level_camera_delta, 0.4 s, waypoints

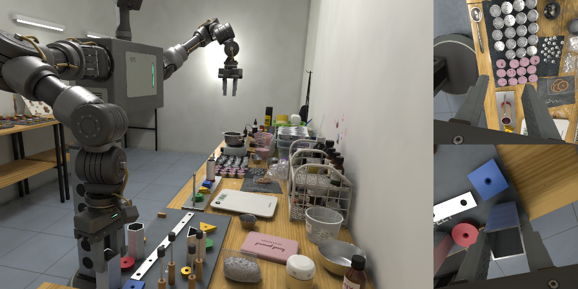R -213 383 527, 0 100 0, -42 0 -91, 34. L 66 91 1444, 0 100 0, 87 0 -49, 40. Base. Camera 461, 1 24 97, 100 -4 0

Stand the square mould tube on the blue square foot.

R500474500500500500490 L500500500 B500500500
